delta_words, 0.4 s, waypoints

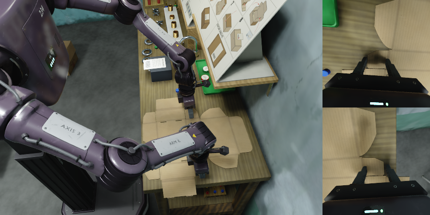R 86 900 426, 10 99 7, 8 6 -100, 56. L 67 900 713, 11 99 -6, 6 -7 -100, 55. Base. Camera 916, -6 77 63, 100 8 0

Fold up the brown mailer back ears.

R left 1 down 2 away 11 tipaway 1 close 1 L right 1 down 2 near 11 tipnear 1 close 1 B500500500
